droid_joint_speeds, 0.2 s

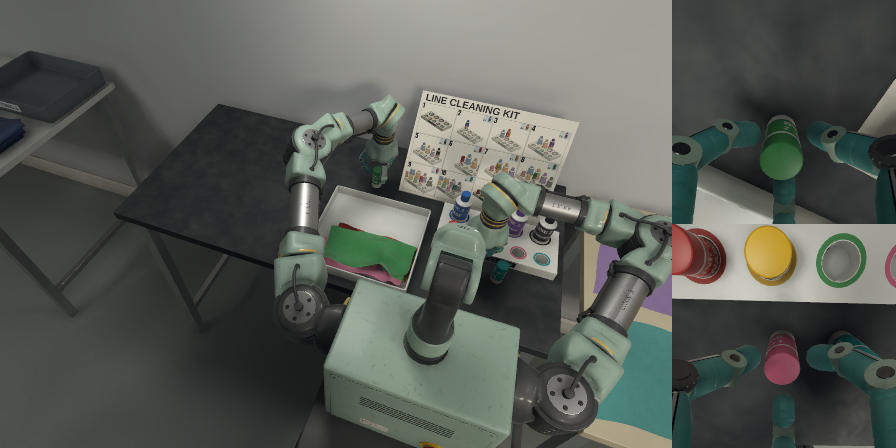R joints 101 27 -90 117 -120 110 -7, 431 -83 79, 9 -1 -100, -48 -88 -3, 42, tips 0 -29 146, 25 14 147, -25 14 147. L joints 107 25 -118 61 -99 89 -25, 660 243 56, 13 5 -99, 85 -52 8, 41, tips 0 29 146, 25 -15 146, -25 -14 146. Torso joints 241. Base. Camera -291 33 946, 61 22 -76, 35 -94 0

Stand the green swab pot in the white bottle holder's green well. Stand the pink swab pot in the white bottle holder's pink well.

[-0.09, 0.00, -0.04, 0.03, -0.08, -0.06, 0.06, 0.71, 0.000, 0.000, 0.000, 0.000, 0.000, 0.000, 0.000, 0.000, 0.000, -0.01, 0.01, 0.00, 0.01, 0.00, -0.01, 0.01, 0.71, 0.000, 0.000, 0.000, 0.000, 0.000, 0.000, 0.000, 0.000, 0.000, 0.000, 0.000, 0.000, 0.00]
